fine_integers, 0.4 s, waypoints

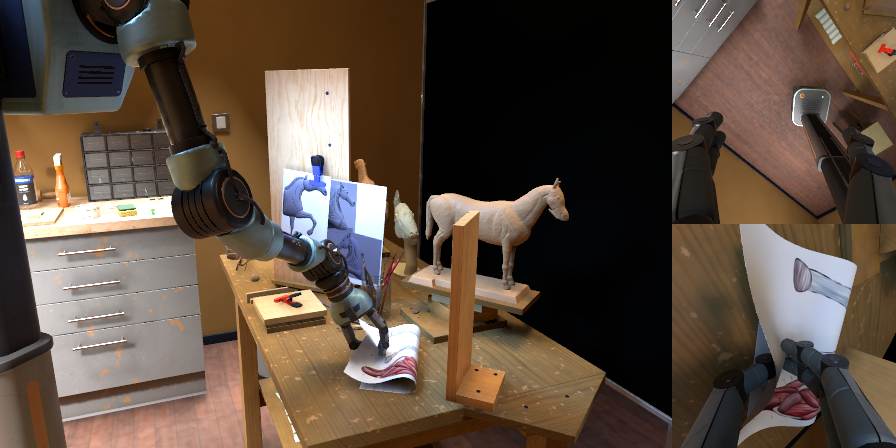R 388 -488 813, 24 -45 -86, 40 -76 51, 0, tips 0 -7 146, 12 5 148, -12 5 147. L 314 327 1377, 0 0 -100, 0 -100 0, 126, tips 0 75 145, 12 -74 147, -12 -74 147. Camera -561 -846 1353, 87 42 -25, 43 -90 -1
38774,-48828,81286,25428,6224,1787,0,0,-660,14590,1151,472,14785,-1152,460,14716,31391,32653,137656,-31411,-2,22,12610,0,7515,14544,1151,-7409,14653,-1152,-7409,14653

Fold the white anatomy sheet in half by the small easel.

38817,-48722,79431,25443,6235,1740,0,0,316,14158,1151,-528,14325,-1152,-410,14360,31433,32633,137649,-31409,0,16,12610,0,7515,14544,1152,-7410,14652,-1151,-7410,14652
